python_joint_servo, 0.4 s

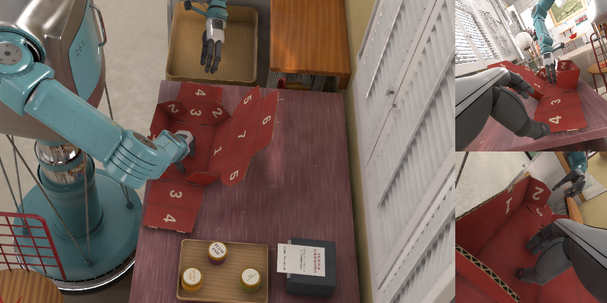R joints 79 25 -133 97 3 -13 58, 377 -60 789, 17 0 -99, 13 99 2, 40, tips 14 19 125, 21 74 125, 4 74 125. L joints 20 36 -17 63 111 -83 -87, 394 247 850, -13 -57 -81, -32 80 -51, 65, tips 15 -7 124, 21 -87 126, 4 -87 125. Torso joints 380. Base. Camera 513 -1057 2224, -1 59 -81, 99 11 6
right.servo_j([1.387, 0.443, -2.330, 1.687, 0.059, -0.226, 1.006])
right.gripper.move(0.040)
right.move_thumb(0.014, 0.019, 0.125)
right.move_index(0.021, 0.074, 0.125)
right.move_middle(0.004, 0.074, 0.125)
left.servo_j([0.352, 0.627, -0.301, 1.092, 1.945, -1.450, -1.511])
left.gripper.move(0.065)
left.move_thumb(0.015, -0.007, 0.124)
left.move_index(0.021, -0.087, 0.126)
left.move_middle(0.004, -0.087, 0.125)
torso.move(0.380)
base.move(0.000, 0.000, 0.000)

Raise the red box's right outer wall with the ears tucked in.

right.servo_j([1.373, 0.446, -2.325, 1.673, 0.053, -0.222, 1.004])
right.move_thumb(0.015, 0.019, 0.125)
left.servo_j([0.378, 0.608, -0.343, 1.072, 1.934, -1.382, -1.093])
left.gripper.move(0.078)
left.move_thumb(0.015, 0.002, 0.124)
left.move_index(0.021, -0.095, 0.126)
left.move_middle(0.004, -0.094, 0.125)
